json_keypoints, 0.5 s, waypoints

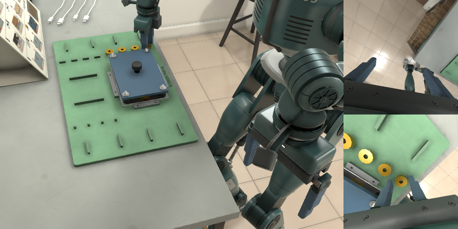R 226 -434 32, 0 0 -100, -83 -55 0, 37. L 488 343 319, 0 0 -100, 0 -100 0, 110. Base. Camera 864 553 842, -44 -57 -70, -81 58 3
{"right": {"points": [226.4, -433.9, 152.2, 249.9, -418.0, 32.1, 202.1, -449.8, 32.3]}, "left": {"points": [488.4, 343.3, 439.0, 488.5, 278.3, 319.0, 488.4, 408.3, 319.0]}, "base": [0.0, 0.0, 0.000]}

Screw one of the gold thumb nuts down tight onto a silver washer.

{"right": {"points": [226.4, -433.6, 152.4, 234.5, -427.9, 32.4, 217.6, -439.3, 32.4]}, "left": {"points": [488.5, 343.3, 438.9, 488.5, 278.3, 318.9, 488.5, 408.3, 318.9]}}
